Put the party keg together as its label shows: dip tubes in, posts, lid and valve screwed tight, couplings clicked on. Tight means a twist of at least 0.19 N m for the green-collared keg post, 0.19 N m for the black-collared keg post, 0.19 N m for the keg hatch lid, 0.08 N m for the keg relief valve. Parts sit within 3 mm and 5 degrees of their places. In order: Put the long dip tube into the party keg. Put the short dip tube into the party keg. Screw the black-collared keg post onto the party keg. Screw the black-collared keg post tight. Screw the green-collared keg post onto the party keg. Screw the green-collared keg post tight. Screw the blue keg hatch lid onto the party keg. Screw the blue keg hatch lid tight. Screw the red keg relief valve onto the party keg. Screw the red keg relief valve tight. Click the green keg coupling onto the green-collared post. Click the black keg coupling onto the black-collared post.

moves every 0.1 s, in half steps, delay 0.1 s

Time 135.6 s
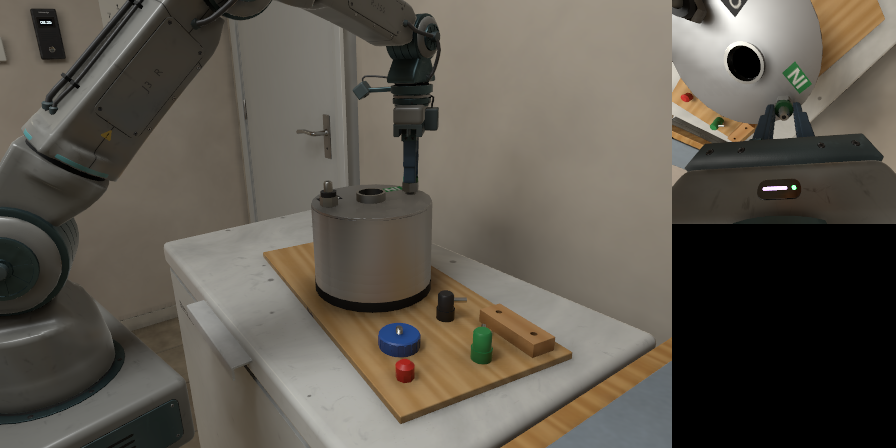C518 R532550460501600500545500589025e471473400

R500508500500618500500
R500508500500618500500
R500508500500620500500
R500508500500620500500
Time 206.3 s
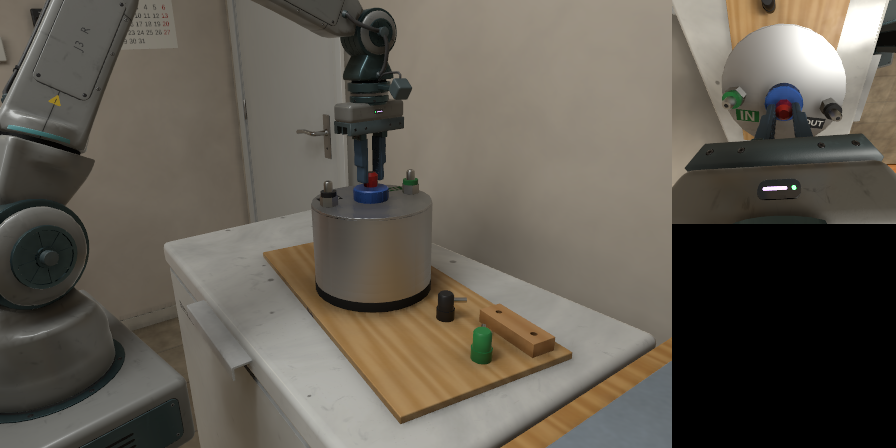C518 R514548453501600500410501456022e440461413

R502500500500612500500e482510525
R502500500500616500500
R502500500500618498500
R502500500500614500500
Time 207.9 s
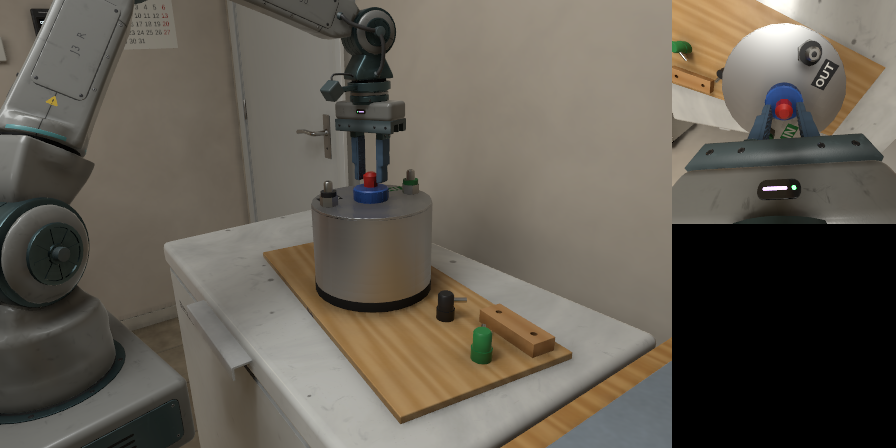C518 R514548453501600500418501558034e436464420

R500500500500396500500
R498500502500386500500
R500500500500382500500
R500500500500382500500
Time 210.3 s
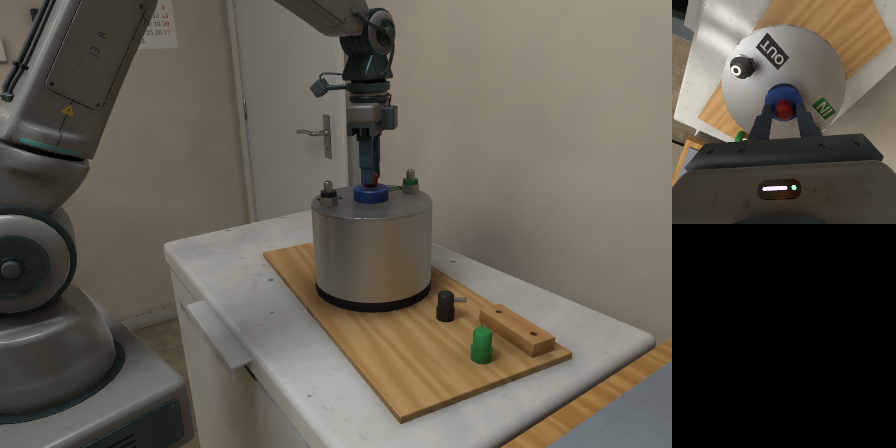C518 R514548453501600500520500598034e453460397

R500500500500468500500
hold
hold
R500500500500502500466
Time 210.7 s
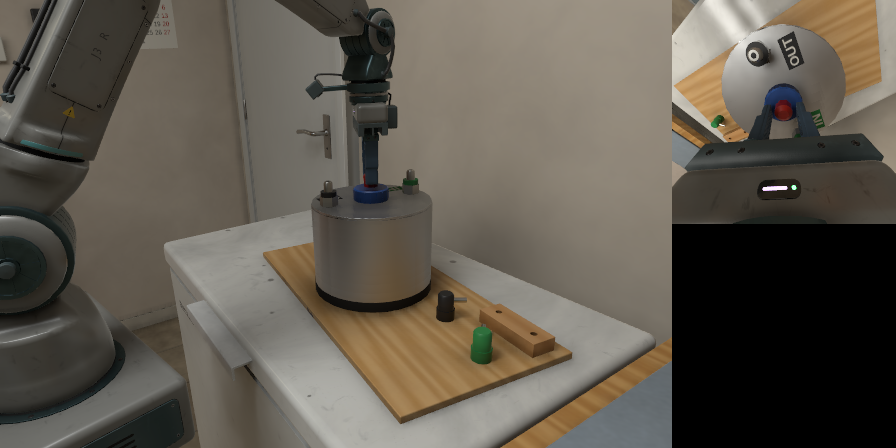C518 R514548453501600500495500600034e454460395

hold
hold
hold
hold
R500500500502524500500
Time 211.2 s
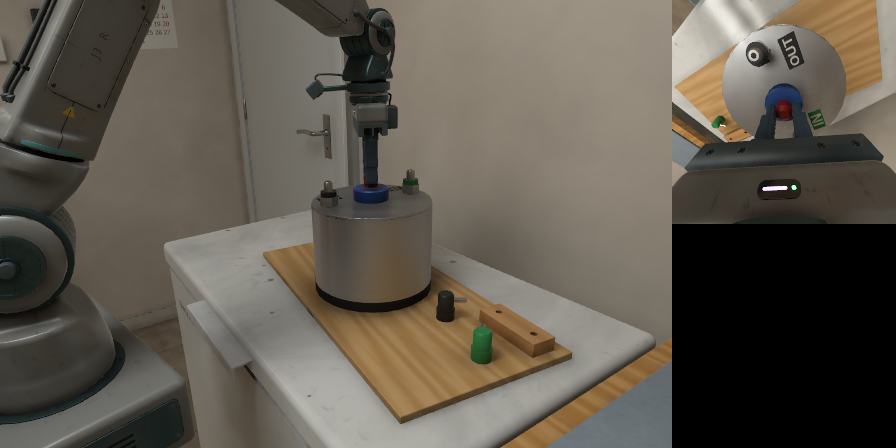C518 R514548453501600500496500600022e454460395

R500500500502556500500
R500500500500586500500
R500500502500602500500
R500500500500588500500
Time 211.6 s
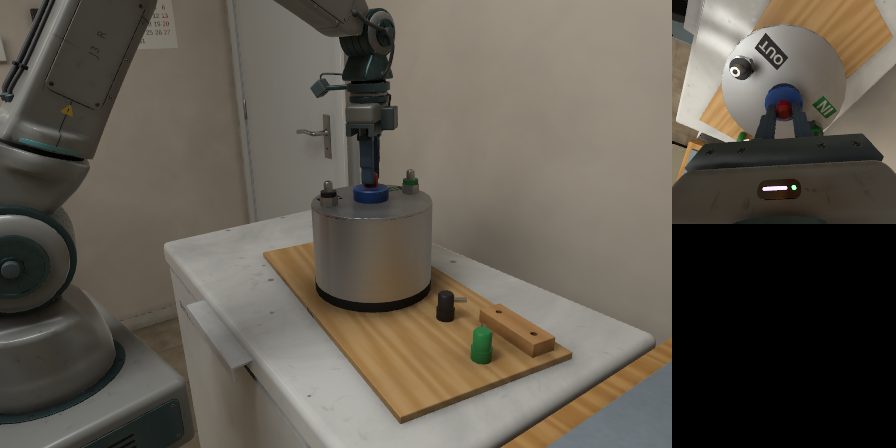C518 R514548453501600500542499591022e453460397

R500500500500560500500
R500500500500544500500
R500500500500538500500
R500500500500538500500
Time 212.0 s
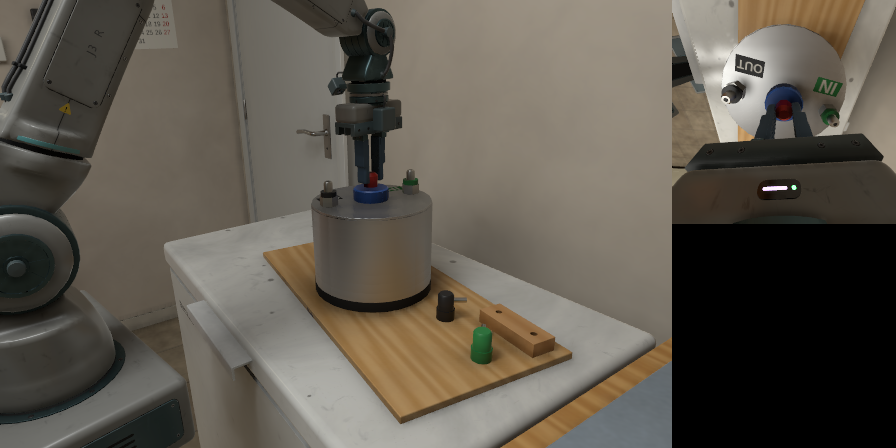C518 R514548453501600500577499563022e451460399

R500500500500540500500
R500500500500564500500
R500500500500594500500
R500500500500612500500
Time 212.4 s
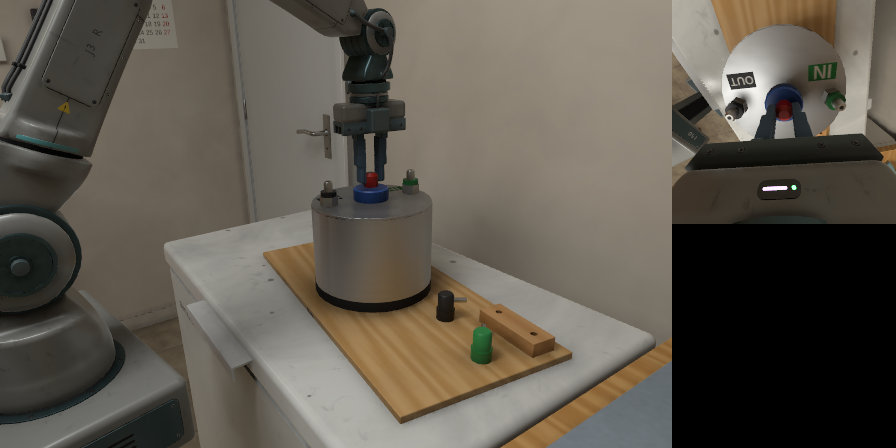C518 R514548453501600500596499526022e450460400

R500500500500616500500
R500500500502618500500
R500500500500616500500
R500500500500590500500
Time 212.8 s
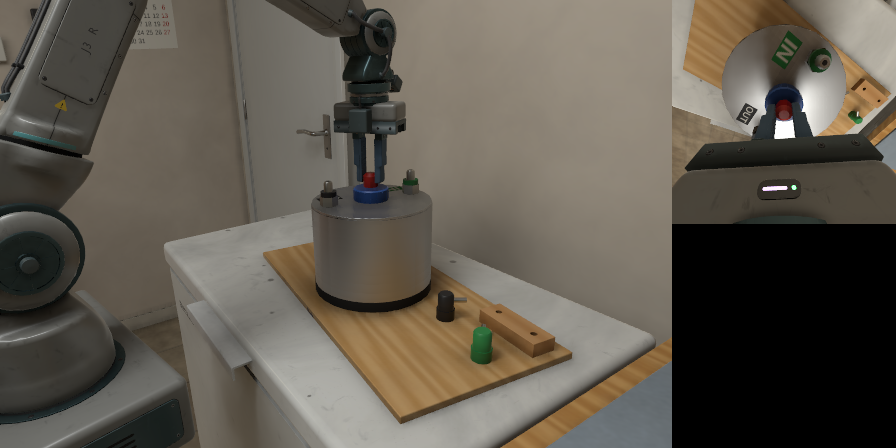C518 R514548453501600500576500435022e447460404

R500500500500560500500
R500500500500544500500
R500500500500538500500
R500500500500538500500
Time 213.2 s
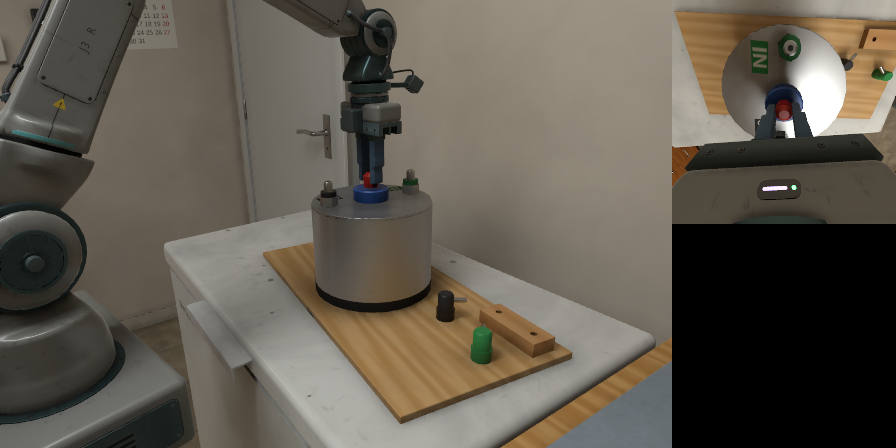C518 R514548453501600500547500412022e446460405

R500500500500540500500
R500500500500564500500
R500500500500594500500
R500500500500612500500
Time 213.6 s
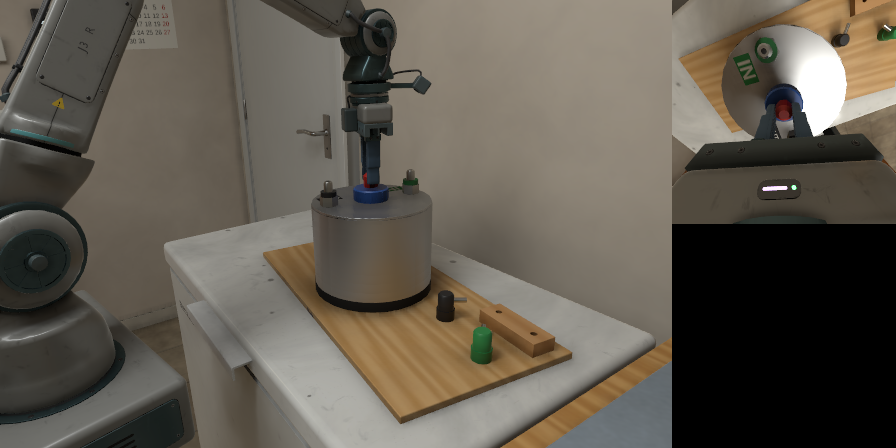C518 R514548453501600500510500400022e445460407

R500500500500614500500
R500500500500592500500
R500500500500560500500
R500500500500542500500
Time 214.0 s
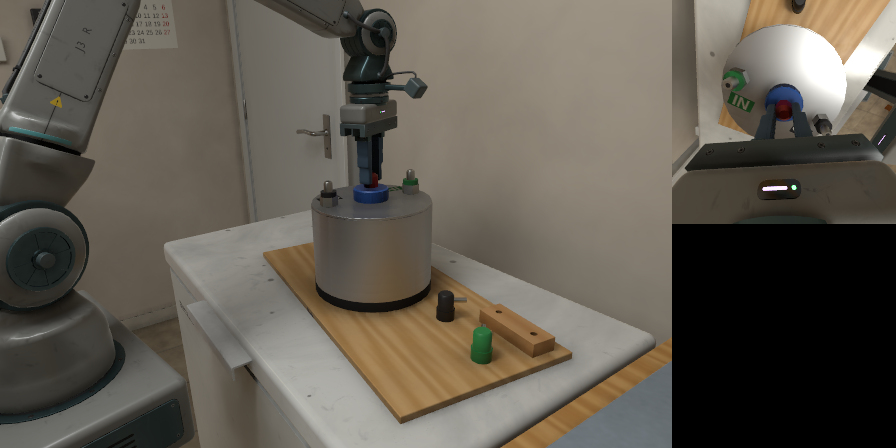C518 R514549453501600500438501422022e442461410

R500500500500538500500
R500500500500540500500e490502512
R500500500500542500500
R500500500500564500500
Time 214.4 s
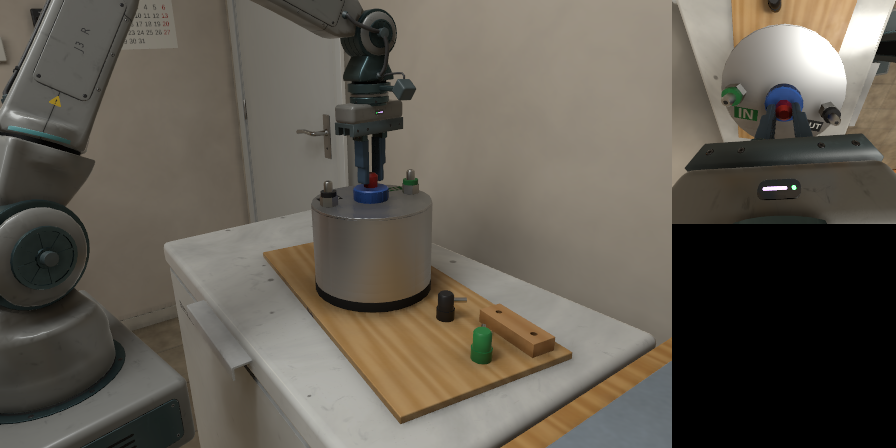C518 R514549453501600500420501440022e441461412

R500500500500592500500
R500500502500586500500
R500500502500560500500
R500500500500542500500
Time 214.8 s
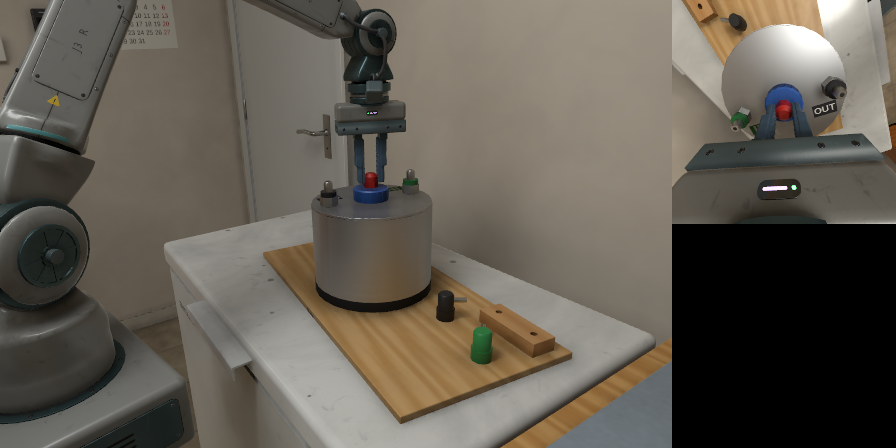C518 R514549453500600500400500493022e439462415

R500500500500538498500
R500500500500538498500
R500500500500540500500
R500500500500564500500
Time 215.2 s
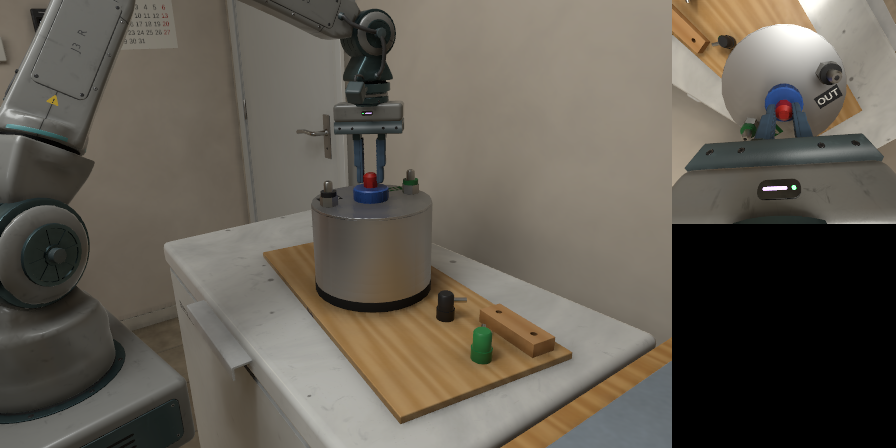C518 R514549453501600500403501522022e438463417

R500500500500592500500
R500500502500574500500
hold
R500500500500506500500
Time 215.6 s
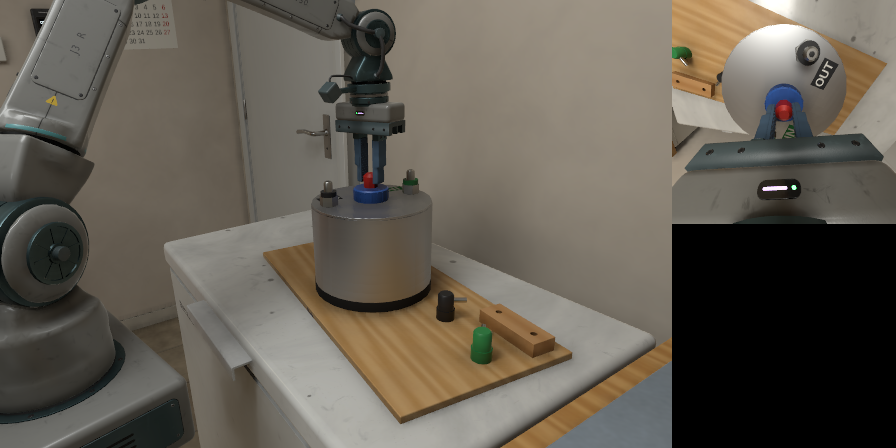C518 R514549453501600500426500567022e436464420

hold
hold
R500498500502500500512
hold
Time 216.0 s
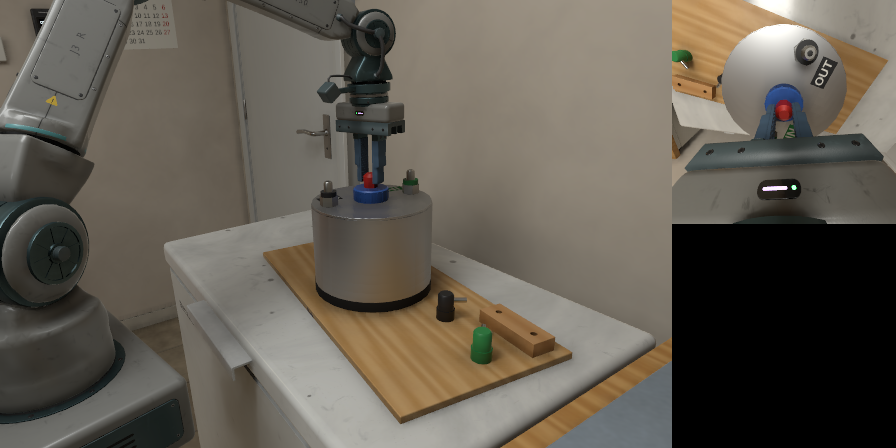C518 R514549453501600500426500567022e436464421

hold
hold
R502500500498498500500
R500500500498476500500
R500502500500446500500
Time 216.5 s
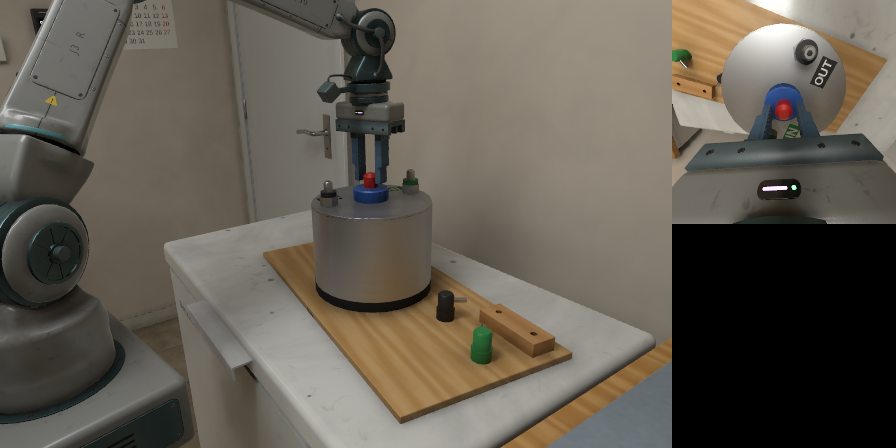C518 R514548453501600500425501566034e436464420

R500500500500420500500
R500500498500400500500
R500500500500392500500
R500500500500390500500
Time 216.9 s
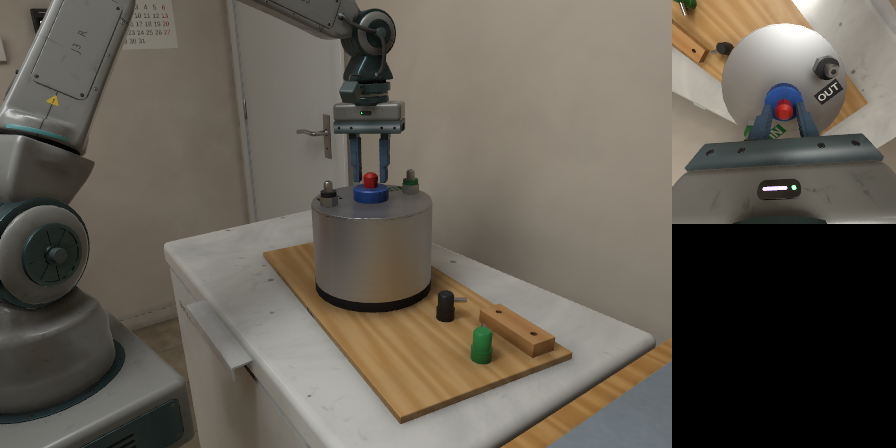C518 R514549453501600500402501518034e438463417

R500500500500390500500
R500500500500390500500
R500498498500390500500
R500500500500390500500
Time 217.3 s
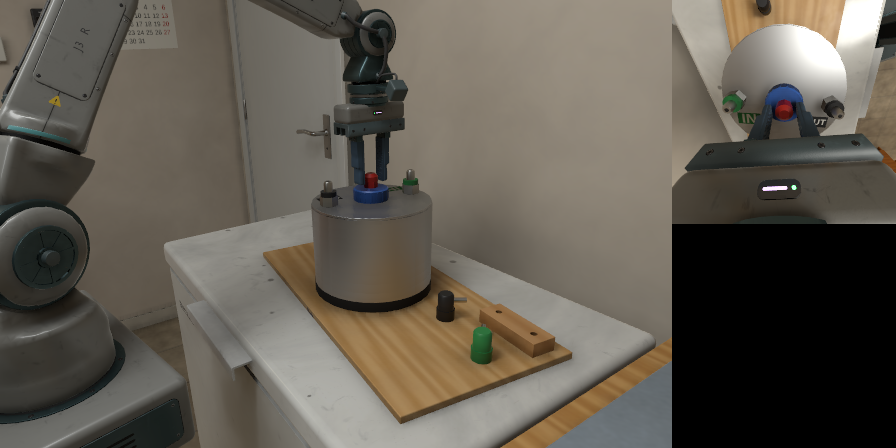C518 R514549453501600500419501441034e441461412

R500500500500390500500
R500500500500390500500
R500500500500390500500
R500500500500388500500
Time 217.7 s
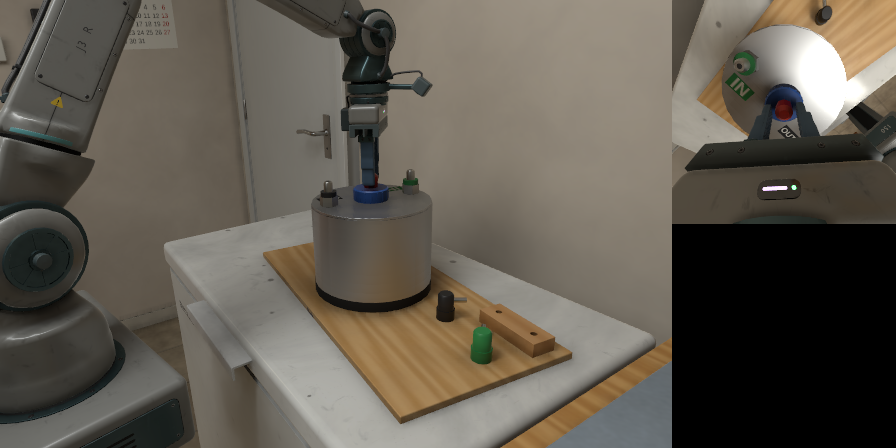C518 R514549453501600500488500401034e444460408

R500500500500388500500
R500500500500392500500
R500500500500428500500
R500500500500470500500
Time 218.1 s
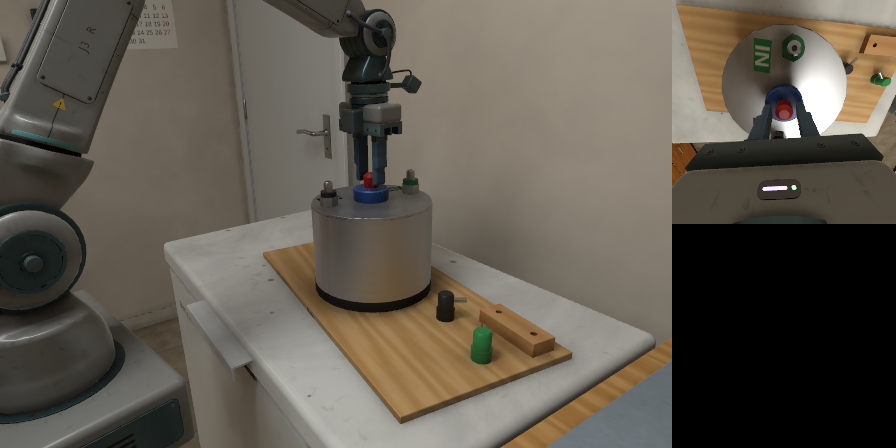C518 R514549453501600501565500424034e446460404

hold
hold
R500500500500502500466
hold
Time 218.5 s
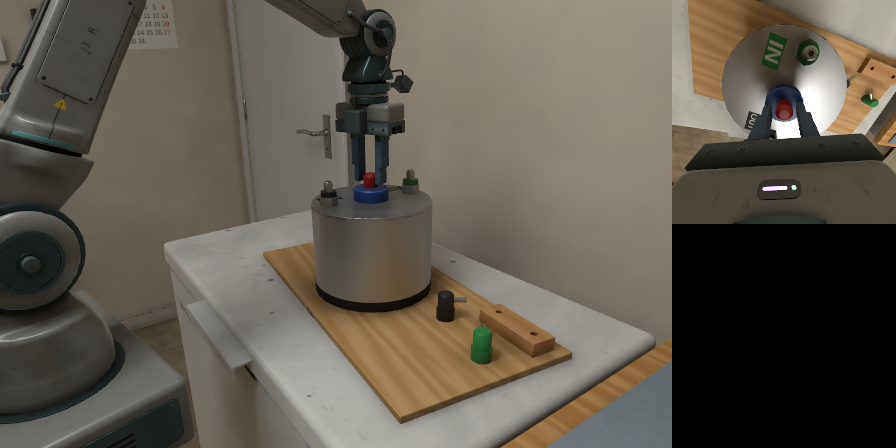C518 R514549453501600501574500433034e447460404

hold
hold
hold
R500500500500520500500
R500500500500546500500
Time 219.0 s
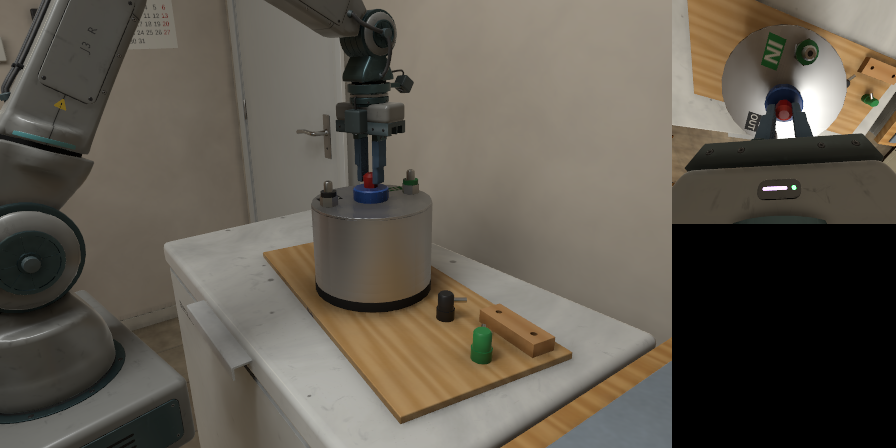C518 R514549453501600501573500431022e447460404

R500500500498572500500
R500500500500588500500
R500500500500594500500
R500500500500596500500
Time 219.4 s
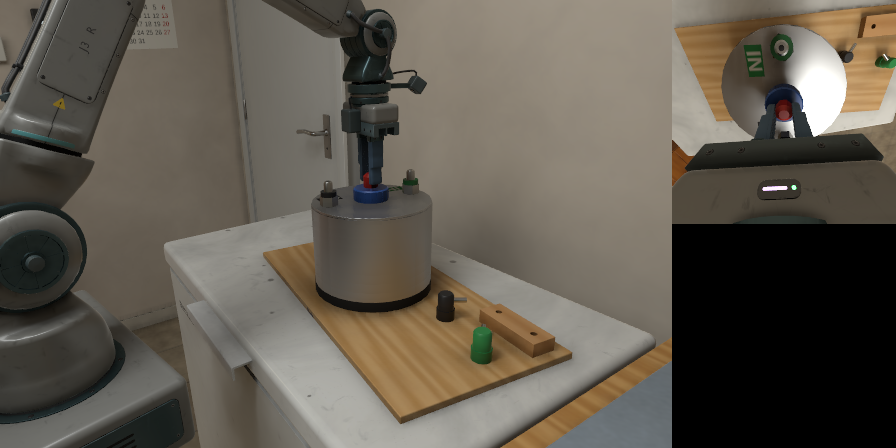C518 R514549453501600501534500406022e445460406

R500500500500598500500e483504521
R500500500500598500500
R500500500500598500500
R500500500500596500500
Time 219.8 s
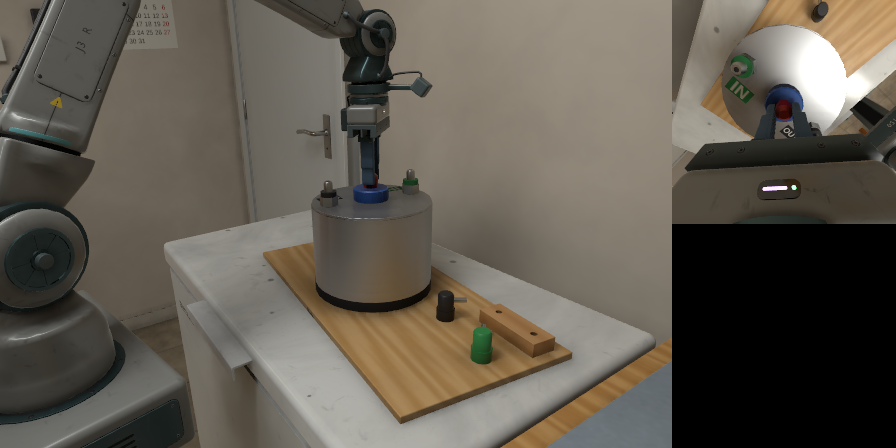C518 R514549453501600500463501407022e442461410

R500500500500582500500
R500500500500564500500
R500500500500550500500
R500500500500542500500
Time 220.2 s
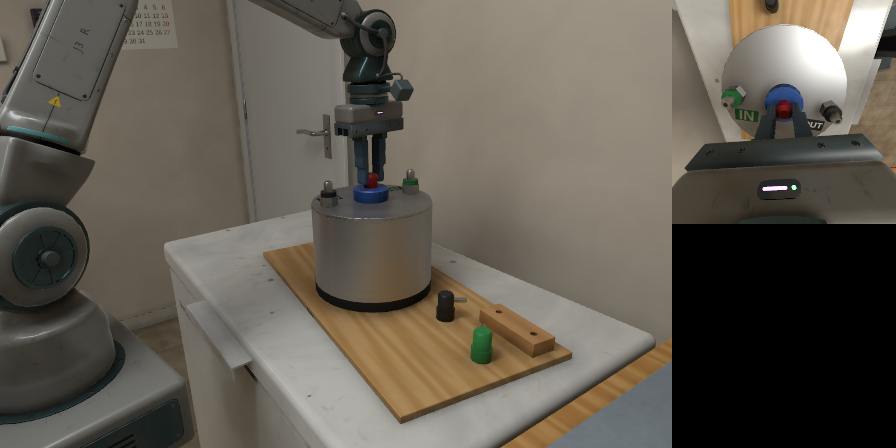C518 R514549453501600500414501448022e440462413

R500500500500534500500
R500500500500526500500
R500500500500522500500
R500500500500520500500
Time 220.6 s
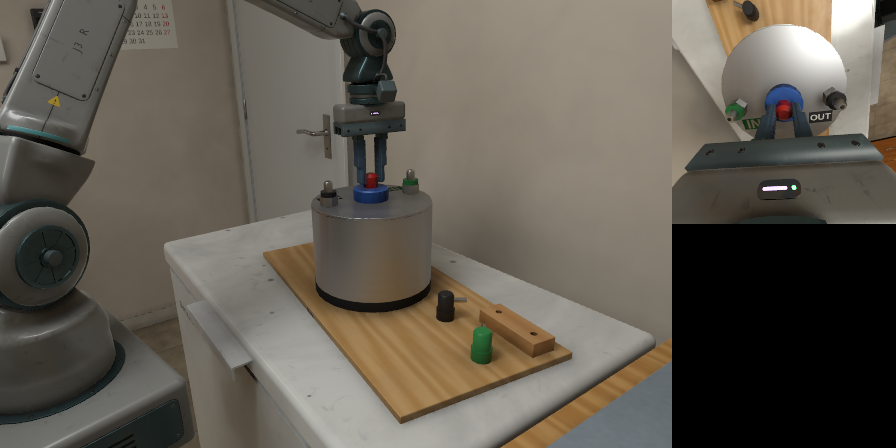C518 R514549453501600500405501468022e440462414

R500500500500520500500
R500500500500520500500
R500500500500520500500
R500500500500520500500
